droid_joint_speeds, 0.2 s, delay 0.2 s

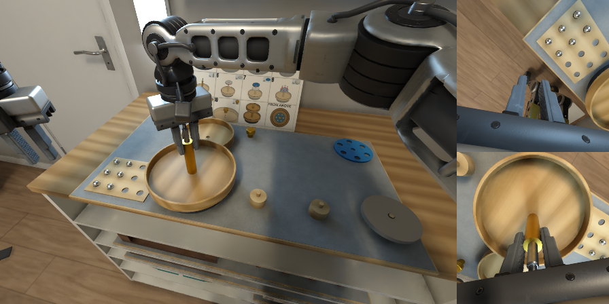R joints 103 -3 -98 66 -74 87 41, 467 71 142, 0 0 -100, -45 89 0, 23. L joints 117 67 -107 103 -78 95 -127, 419 340 170, -1 0 -100, 31 -95 0, 20. Torso joints 391. Base. Camera 124 -4 422, 75 -4 -66, -5 -100 0

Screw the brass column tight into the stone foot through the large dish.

[0.08, -0.01, -0.13, 0.00, 0.13, -0.09, 2.02, 0.91, 0.00, 0.00, 0.00, 0.00, 0.00, 0.00, 0.00, 0.82, 0.000, 0.000, 0.000, 0.00]
